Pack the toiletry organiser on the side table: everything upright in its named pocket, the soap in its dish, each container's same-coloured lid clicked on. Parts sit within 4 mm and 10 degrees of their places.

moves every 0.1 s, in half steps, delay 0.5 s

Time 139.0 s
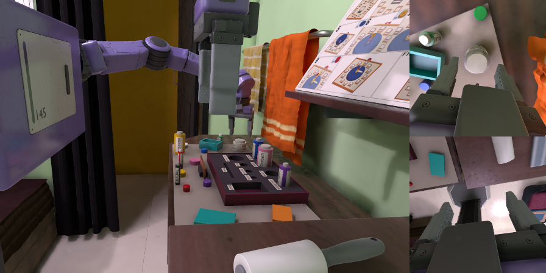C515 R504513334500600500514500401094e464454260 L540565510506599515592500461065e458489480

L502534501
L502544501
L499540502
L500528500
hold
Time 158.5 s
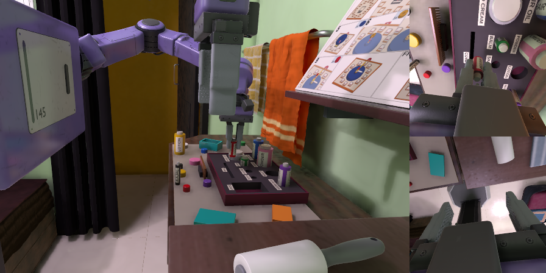C515 R504513334500600500514500401094e464454261 L527558440499600500600501503018e457476476

hold
hold
hold
hold
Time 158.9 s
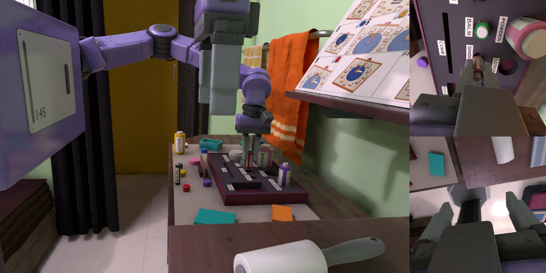C515 R504513334500600500514500401094e464454261 L537565435499600499600501503018e466480469

hold
L501500503
hold
hold
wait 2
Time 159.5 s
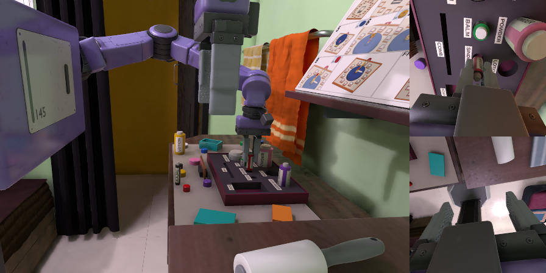C515 R504513334500600500514500401094e464454261 L538566435500600500600500503018e467481469

L500502500
L498506499
L498508499
L498510499
L500512500
L500512500
L500512500
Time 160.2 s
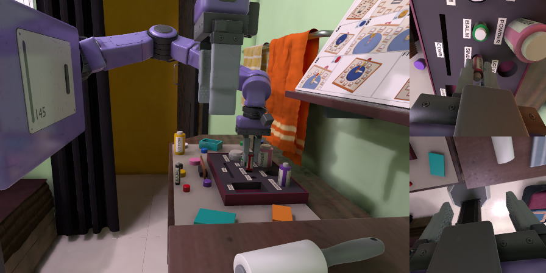C515 R504513334500600500514500401094e464454261 L538566435500600500600500503018e467481469

L500512500
L500512500
L500512500
L500512500
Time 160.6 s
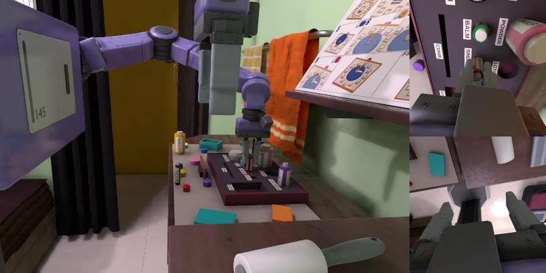C515 R504513334500600500514500401094e464454261 L538568435500600500600500503018e467482469

L500512500
L500512500
L500512500
hold
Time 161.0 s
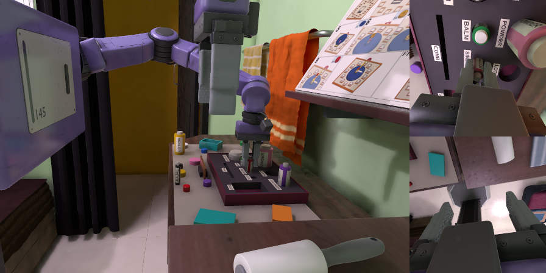C515 R504513334500600500514500401094e464454261 L538570435500600500600500503018e467483469

hold
hold
L500500500500500500510
L500500500500500500508
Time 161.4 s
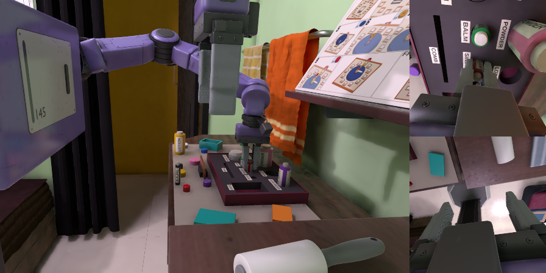C515 R504513334500600500514500401094e464454261 L538572435500600500600500503018e468484468

hold
hold
L498496499
L498480499
L498462499
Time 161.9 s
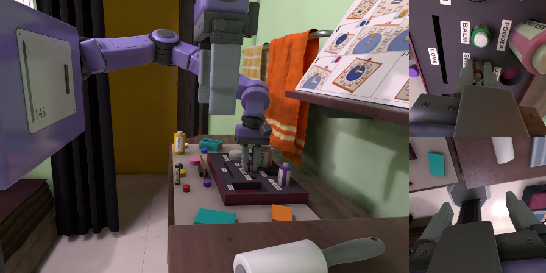C515 R504513334500600500514500401094e464454261 L538573435500600500600500503027e468484468

L488444501
L474436504500498500494
L441444509500494500500
L408458514500492500496
L381480517500490500500
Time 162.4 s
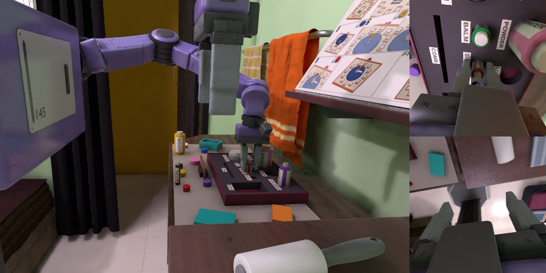C515 R504513334500600500514500401094e464454261 L538571435500600500600500503026e468484469

L369496519500490500500
L375516517499490502500
L391530515499492502500
L423542510501494503500
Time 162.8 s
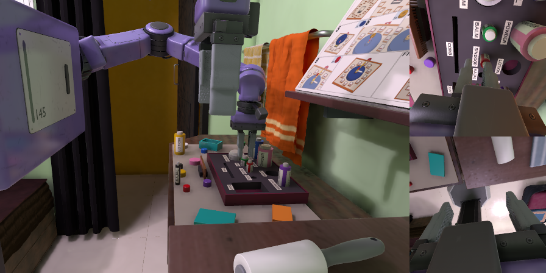C515 R504513334500600500514500401094e464454261 L532561436500600500600500505017e463478472

L454544506501496503500
L479534502
hold
hold
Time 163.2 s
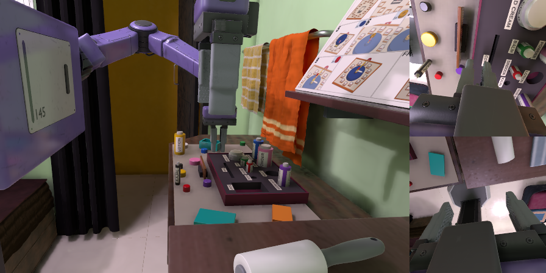C515 R504512334500600500514500401094e464454261 L511561439501600500599499510017e448475484

hold
hold
L500508500500498500500
L500518500
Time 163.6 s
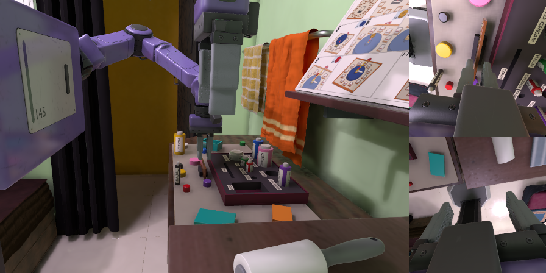C515 R504512334500600500514500401094e464454261 L503567440500600500599500513017e442478488

L500524500
L500526500
L500522500
L499518502
L500510500
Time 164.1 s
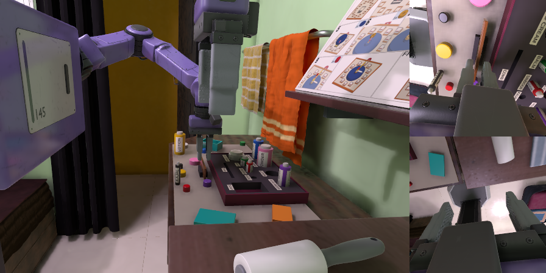C515 R504512334500600500514500401094e464454261 L503568440500600500599500513017e443479488

hold
hold
L500500500500500500483
hold
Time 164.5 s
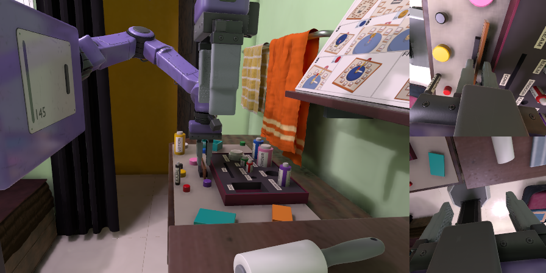C515 R504513334500600500514500401094e464454261 L503572440500600500599500513017e444480488

hold
hold
L500496500
L498480499
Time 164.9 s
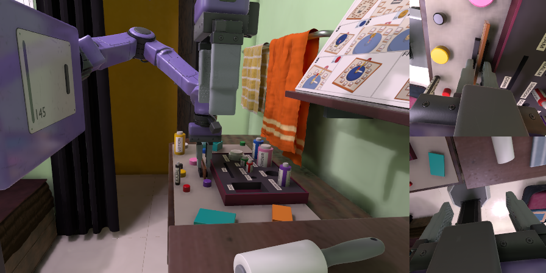C515 R504513334500600500514500401094e464454261 L503573440500600500599500513017e445481487

L501462498
L511442496
L526432490
L559438480
L585454470
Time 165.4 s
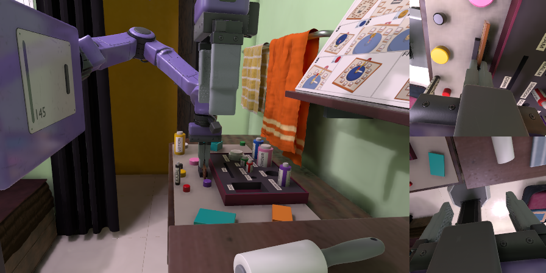C515 R504513334500600500514500401094e464454261 L503573440500600500599500513005e445480487

L592484466
L582510468
L555530480
L531540490
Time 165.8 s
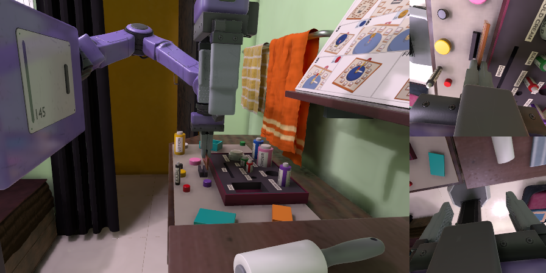C515 R504512334500600500514500401094e464454261 L505564439500600500599500513005e443477487

L512532497
hold
L500506500
hold
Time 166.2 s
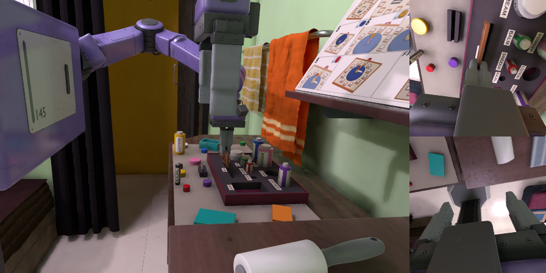C515 R504513334500600500514500401094e464454261 L518560435499600500599501513005e454475479

hold
hold
L500502500500502500500
L500504500
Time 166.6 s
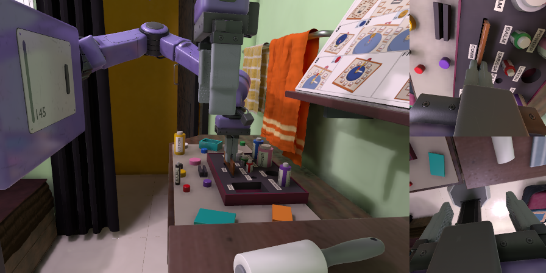C515 R504512334500600500514500401094e464454261 L522566433500600500599500513005e458478476

L500508500
L500510500
L500512500
L500512500
L500512500
L498512499
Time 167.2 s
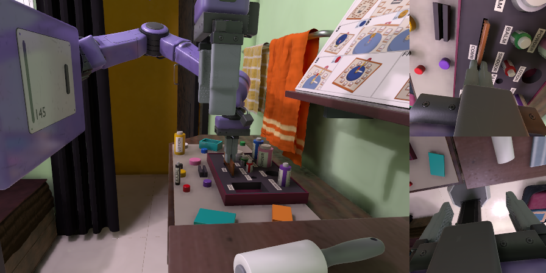C515 R504513334500600500514500401094e464454261 L522566433500600500599500513005e458478476

L498512499
L500512500
L500512500
L500512500
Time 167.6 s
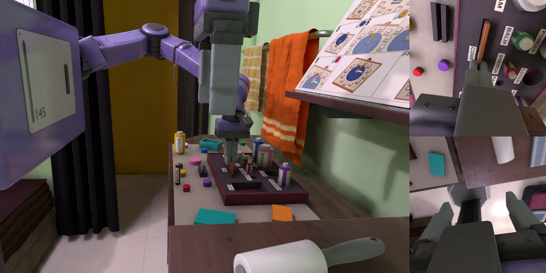C515 R504513334500600500514500401094e464454261 L522568433500600500599500513005e459479476

L500512500
L500512500
hold
hold
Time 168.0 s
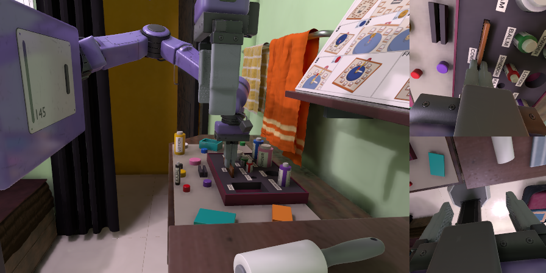C515 R504513334500600500514500401094e464454261 L522570433500600500599500513005e460480476

L500502500
hold
hold
L500502500500500500510
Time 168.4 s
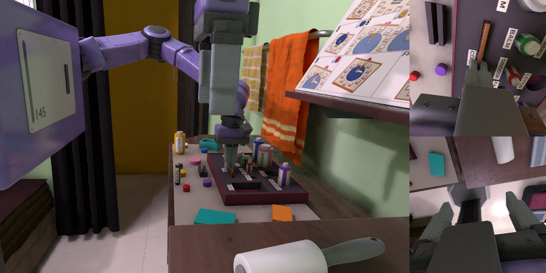C515 R504513334500600500514500401094e464454261 L522572433500600500599500513005e460481476

L500502500500500500509
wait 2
L498488499
L498472499
L488454497496504498500
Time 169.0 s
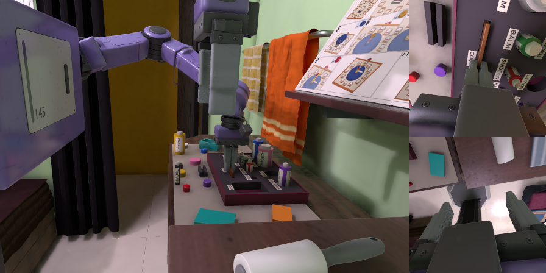C515 R504513334500600500514500401094e464454261 L522573433500600500599500513015e460481476

L471440491492512499500
L446436483485522500506
L424442475480530500500
L411454469478534501506
